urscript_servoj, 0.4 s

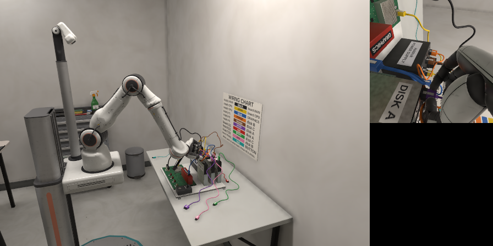R joints 20 34 120 -56 -70 -20, 685 -6 175, 85 5 -52, 0 100 9, 6, tips 22 47 154, 25 85 156, 9 63 91, -14 60 81, -31 59 73. Torso joints 591. Base. Camera 121 -1240 814, 33 90 -29, 94 -35 -1
servoj([0.3533, 0.5985, 2.0946, -0.9763, -1.2262, -0.3425])
rq_move(244)
set_thumb([0.022, 0.047, 0.154])
set_index([0.025, 0.085, 0.156])
set_middle([0.009, 0.063, 0.091])
set_ring([-0.014, 0.060, 0.081])
set_little([-0.031, 0.059, 0.073])
set_torso([0.591])
set_base([0.000, 0.000, 0.0000])

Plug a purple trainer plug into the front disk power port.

servoj([0.3550, 0.5861, 2.1082, -0.9752, -1.2280, -0.3434])
rq_move(222)
set_thumb([0.025, 0.039, 0.156])
set_index([0.024, 0.094, 0.157])
set_middle([0.009, 0.062, 0.104])
set_ring([-0.014, 0.058, 0.092])
set_little([-0.030, 0.056, 0.079])
